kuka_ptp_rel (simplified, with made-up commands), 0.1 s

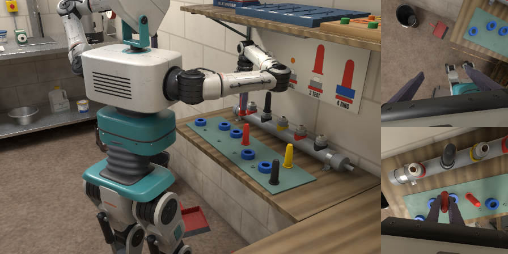R joints 88 42 -81 91 89 -98 101, 500 -221 132, -1 0 -100, -78 -62 1, 21. L joints 145 47 -108 115 -48 97 -116, 328 196 325, 0 0 -100, 0 -100 0, 128. Torso joints 389. Base. Camera -879 -827 718, 76 49 -42, 54 -84 -1

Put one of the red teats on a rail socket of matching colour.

R: PTP_REL {A1 0.90, A2 -3.28, A3 0.19, A4 -6.65, A5 -0.49, A6 -0.64, A7 -3.36}
R: GRIP(18.5)
